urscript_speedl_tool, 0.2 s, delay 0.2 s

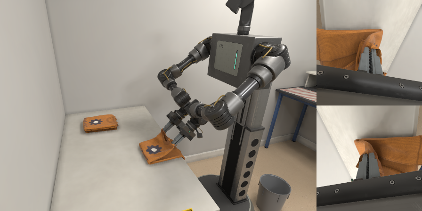R 56 636 1098, -68 69 -25, 65 73 23, 3. L 107 635 956, -68 69 -24, -65 -73 -23, 3. Base. Camera 730, 1 39 92, 100 -2 0

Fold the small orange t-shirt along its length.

speedl(in_tool([0.002, -0.016, -0.044, 0.08, 0.00, -0.01]), a=5) # right
rq_move(244) # right
speedl(in_tool([0.001, 0.012, -0.046, -0.08, 0.00, 0.00]), a=5) # left
rq_move(255) # left
set_base([0.000, 0.000, 0.00])
